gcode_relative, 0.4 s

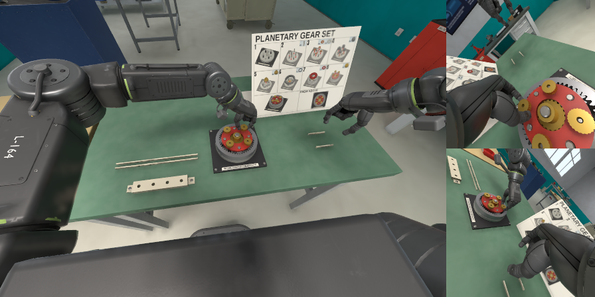R 352 -341 182, 1 0 -100, 82 58 1, 25, tips 12 13 105, 12 66 106, 5 36 62, -9 33 55, -18 33 50. L 460 -123 84, 0 2 -100, -3 100 2, 11, tips 13 -23 104, 13 -55 105, 5 -38 53, -8 -34 49, -18 -34 43. Base. Head -7 57. Camera 122 -10 481, 54 -6 -84, -12 -99 0

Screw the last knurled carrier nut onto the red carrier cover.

T1 G91 G1 X0.1 Y-0.3 Z-0.2 A0.0 B0.0 C0.0 S25.1
T2 G91 G1 X-1.0 Y-0.7 Z0.1 A-0.3 B-0.1 C-31.1 S0.0
T2 M100 (index) 0.6 1.1 -0.5
T2 M100 (ring) 0.1 -0.8 -0.9
T2 M100 (little) -0.3 -0.9 0.2
